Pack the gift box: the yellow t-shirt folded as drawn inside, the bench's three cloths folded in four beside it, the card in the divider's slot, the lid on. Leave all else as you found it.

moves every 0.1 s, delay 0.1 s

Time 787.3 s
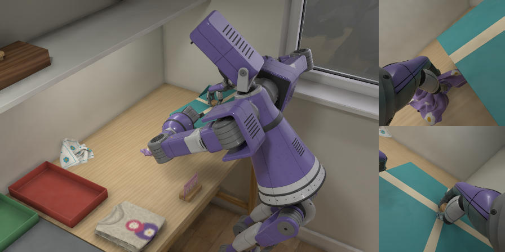C534 R533790732495600499423497563013t517537622i521561624m504569624r487563622e628723718 L485813692497600503573504432000t516461625i522448626m508451626r487453622e478759602

L501500501
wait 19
L494500495
R503505501 L488498488e490495487
R502504501 L481494480
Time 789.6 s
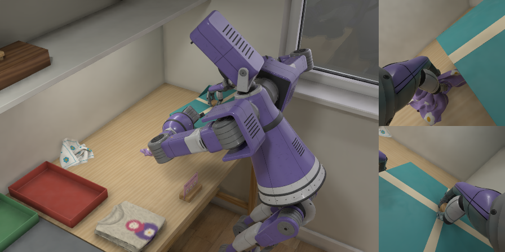C534 R533790733495600499423497563013t517537622i521561624m504569624r487563622e628723718 L485813691497600503573504432000t516461625i522448626m508451626r487453622e477759602

R502503501 L478489476
L477483475
L479479477
L484480482
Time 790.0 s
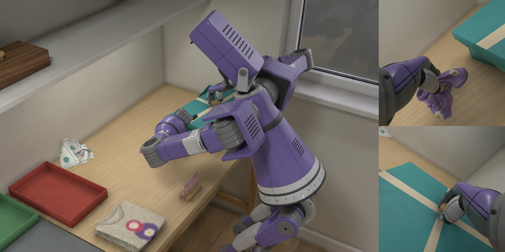C534 R533790733496600499423497563013t516537622i521561624m504569624r487563622e628723718 L476809682497600503573504432000t516461625i522448626m508451626r487453622e471756592

R502503501 L490485489e491488489
L496492496
hold
hold
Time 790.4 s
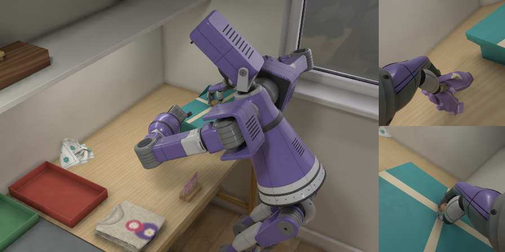C534 R533790733496600499423497563013t516537622i521561624m504569624r487563622e628723718 L471802676497600503573504432000t516461625i522448626m508451626r487453622e467752586

L500500500
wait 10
R502497501 L499495498
R502492501 L497488496
R500485501t497521491r500496499 L495481493
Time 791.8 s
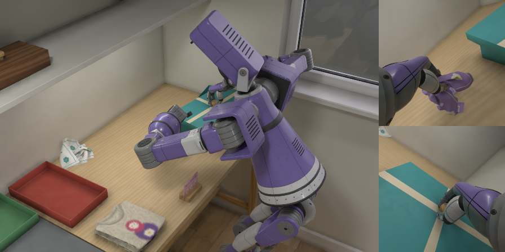C534 R533790733496600499423497563013t516537622i521561624m504569624r487563622e628723718 L471802676498600503573504432000t516461625i522448626m508451626r487453622e467751585

R498482500500499500500 L494479490500500501500
R496484500 L494478490501500501500
R494490502500499500500 L494478491501500501500
R490494504500498500500 L494479492
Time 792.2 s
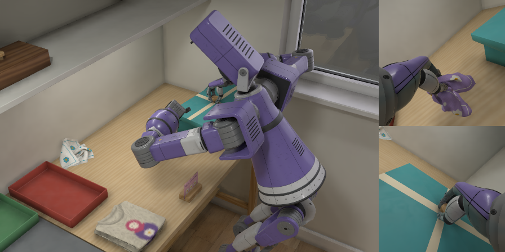C534 R533784733496600499422498563013t514537622i521560624m504569624r487562622e629723717 L470794673497600503573505432000t516461625i522448626m508451626r487453622e464748582

R485496507t500522491i499490497r500497499 L494480493500500501500e494487492
R479497509501498500500 L494482494501500501500e494487493
R475498511501498500500 L493483495
R471498512500498500500 L493483495501501501500
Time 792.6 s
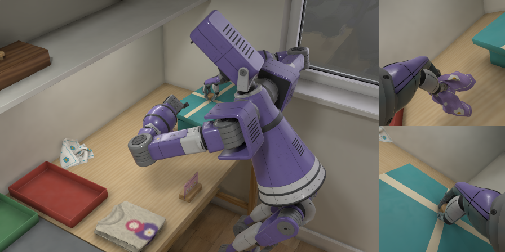C534 R527782736496600499421498561013t514537622i521560624m504569624r486562622e623722721 L467785670495600505573507432000t516461625i522448626m508451626r487453622e462743578

R470498513500498500500 L494483496
R467497514 L493483496
R467498515500498500500t501522491i500490496r501498500 L493484496
R467498515 L493484496501500501500
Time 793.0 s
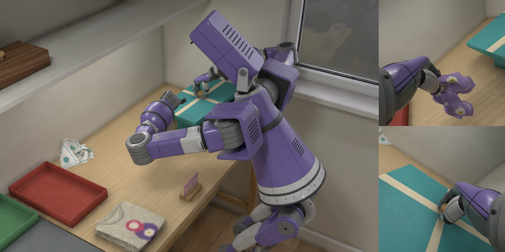C534 R514781741497600498419498559013t514537622i521560624m504569624r486562622e610719727 L464778668494600506572508431000t516461625i522448626m508451626r487453622e461739576

R468499514501498501500e467492509 L494485495501501501500
R469498513501498501500t502521491i499492497r500499499 L493484495501501501500
R471498513501498500500 L493484495501500501500
R471500514500498500500 L493483494501500501500
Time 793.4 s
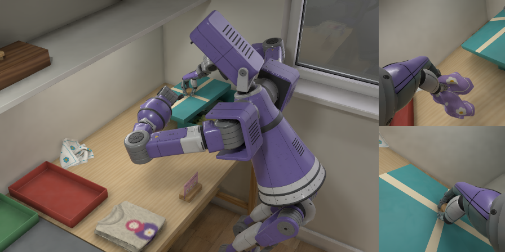C534 R501781747496600498417498556012t514537622i522559624m504569624r487563622e596716731 L461771666493600507571510431000t516461625i522448626m508451626r487453622e460736573

R469500515500498500500t502521491r501497499 L492483493501500501500
R468500515501498501500 L492484493501500501500
R467501515501498501500 L492483493501500502500e498489491
R468502515501498500500 L492483493501500502500e498489491
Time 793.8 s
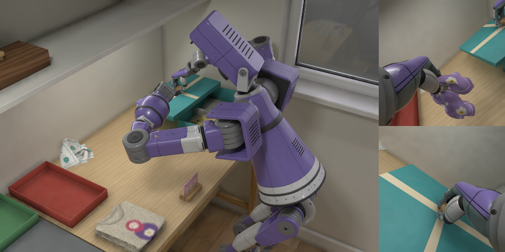C534 R488781753497600498416498554012t515537622i522559624m504569624r487562622e583715732 L458764663491599509571512431000t516461625i522448626m508451626r487453622e459733570

R469502515501498500500 L492484494502500501500e499491491
R474503513 L492485494502500501500
R477502511500498501500 L493485494
R484504508 L494485494501500501500
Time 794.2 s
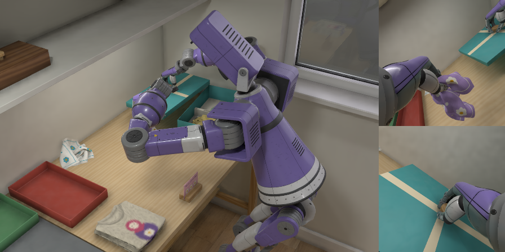C534 R475783759497600498414498551012t515537622i522559624m504569624r487562621e568716731 L454757661489599511571515431000t516461625i522448626m508451626r487453622e458729566

R489505506501498501500 L494485495501500502500
R495512504501499500500 L494486496501500502500
R498518502e492506498 L495487496501500501500
R499527501e493509497 L495488496502500501500
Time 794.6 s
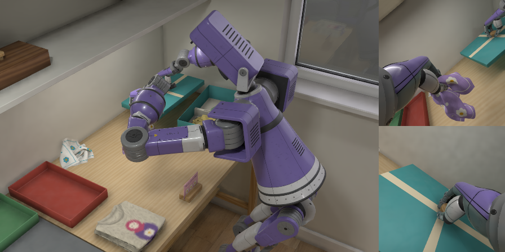C534 R470786762496600498413498549012t515537622i522559624m504569624r487562622e562719729 L451751659487598512571518432000t516461625i522448626m508451626r487453622e458727564

R499531500t503521491m501487495e492514497 L496488497
R500533500e491517497 L497490498501500501500
R500530500e491515497 L499493499
R501528500 L500495500
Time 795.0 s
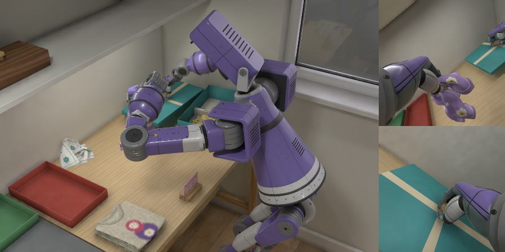C534 R469798762497600498413498549012t516538622i522559624m505569624r487562621e558724728 L450746658486598514570520432000t516461625i522448626m508451626r487453622e458725562

R500523500 L500496500
R500517501
R500512500
R500506499
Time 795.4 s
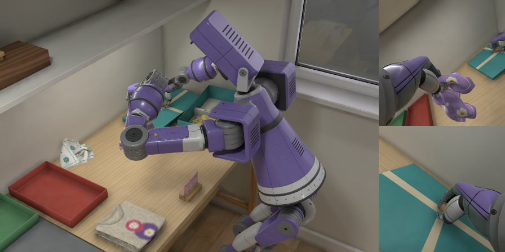C534 R470808762497600498413498549012t516538622i522560624m505569624r487562621e556730727 L450745658486598514570520432000t516461625i522448626m508451626r487453622e458724563

hold
hold
hold
hold
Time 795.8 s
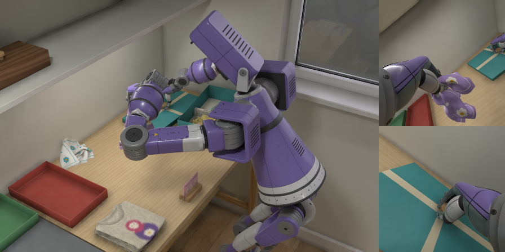C534 R469810762496600498413498549011t517538622i522559624m505569624r487562621e555731726 L449745658486598514570520432000t516461625i522448626m508451626r487453622e458724563

hold
hold
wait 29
R500500501500498500500
R499500501500496500500
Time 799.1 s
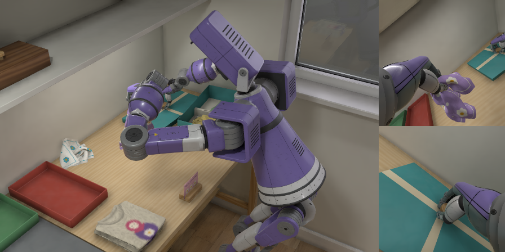C534 R469810762496600498413498549011t517538622i522559624m505569624r487562621e555731726 L450745658486598514570520432000t516461625i522448626m508451626r487453622e458724563

R499500501500495499500
R499500500500496499500
Ri498491497m500487495r501500500 L500500499
R499500500500499500500
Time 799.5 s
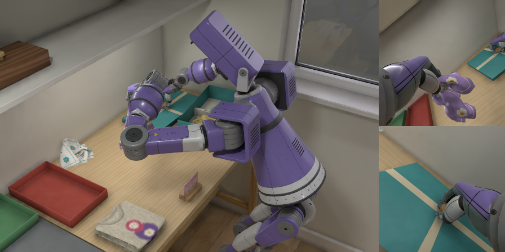C534 R469810762497600498410498544011t518538622i522559624m505569624r487561621e555733726 L450745658486598514570520432000t516461625i522448626m508451626r487453622e458724563

R500500500
hold
Rr500498499
hold
Rt500519492
R500500500t500509497i500496499m500494498r500499500
Rt500499500i500501500m500500501r500501500
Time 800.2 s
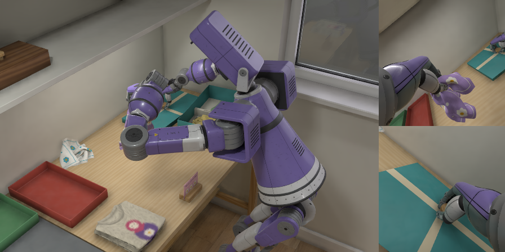C534 R469810762497600498410498543011t518538622i521560624m504569624r487562621e555733726 L450745657486598514570520432000t516461625i522448626m508451626r487453622e458724562

Rm500501500
Rt500499500i500502500m500502500r500502500
Rt500499500i500502500m500503500r500503500
Rt500497500i500503500m500503500r501504500
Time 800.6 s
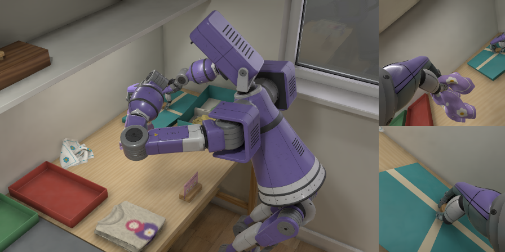C534 R469811762497600498410498543015t518536622i522561624m504570624r487563622e555733726 L450745657486598514570520432000t516461625i522448626m508451626r487453622e458724562

R500500500t498484501i500513501m500511501r501508500
Rt497474501i499519501m500515501r501515500
Rt497477501r500512500
Rt498482500r500510500
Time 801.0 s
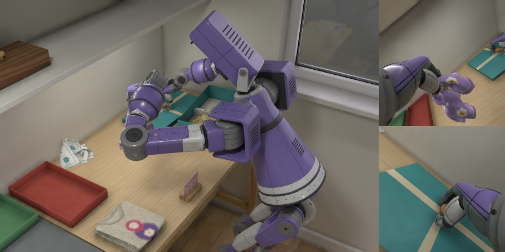C534 R469810762497600498410498543039t517523623i522574625m504581625r488572622e555733726 L450745657486598514570520432000t516461625i522448626m508451626r487453622e458724562

Rt499488500m500500501
Rt499492500m500498500
Rt500500501m500497500
Rt500506501i500498500m500499500
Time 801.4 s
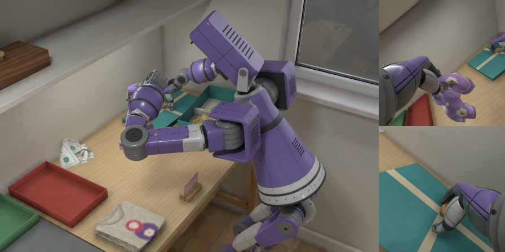C534 R469810762497600498410498543065t514504624i521582625m504586625r488582622e555733726 L450745657486598514570520432000t516461625i522448626m508451626r487453622e458724562

Rt501516500i500494500m500498500
Rt502524498i500489499m500496499
Rt502525497i500490499m500494499
Rt500496500i500506500m500499500
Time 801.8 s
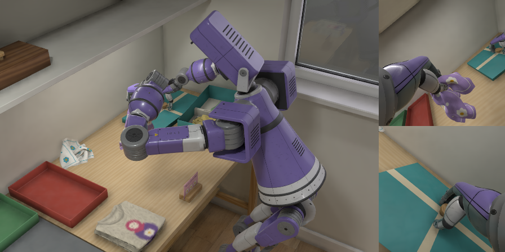C534 R469810762497600498410499543049t515515624i521576625m504583625r488582622e555733726 L450745657486598514570520432000t516461625i522448626m508451626r487453622e458724562

Rt499485502
R500497500m500503501
R501488500t499488501
R502475499501500500500t499495500
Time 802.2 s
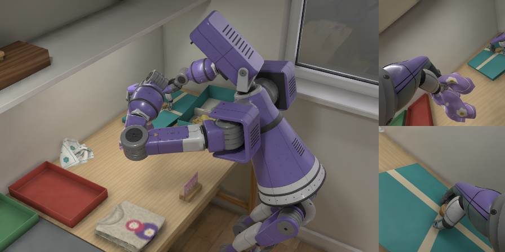C534 R469810762497600498410498543056t515511625i521581625m504582625r488582622e555733726 L450745657486598514570520432000t516461625i522448626m508451626r487453622e458724562

R505463496502500499500t500500499e514473509
R513460492t500503499e523469510
R526465485501500499500t500503500
R538475479
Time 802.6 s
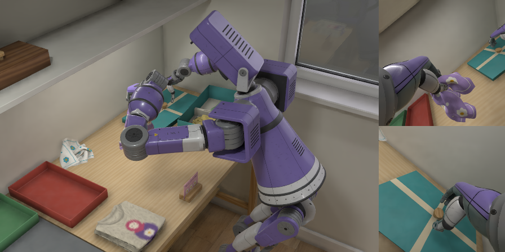C534 R472797761498600500410498543057t515510624i521582625m504583625r488582622e561723729 L449745657486598514570520432000t516461625i522448626m508451626r487453622e458724562

R544484475
R546491474
R545498473
R541502474
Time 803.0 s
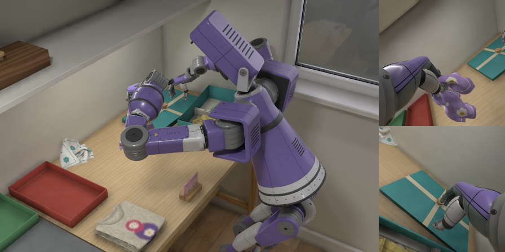C534 R488789751498600501410498543056t515511625i521582625m504583625r488582622e582718732 L450745657486598514570520432000t516461625i522448626m508451626r487453622e458724562

R531506480
R520507487
R509505494
hold
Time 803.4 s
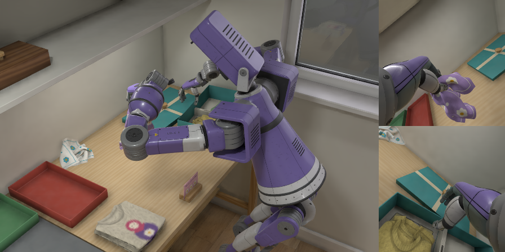C534 R502791743498600501410498543056t515511625i521582625m504583625r488582622e596719731 L450745657486598514570520432000t516461625i522448626m508451626r487453622e458724562

hold
R500500500
hold
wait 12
R500502500t500501500i500498500m500498500r500498500
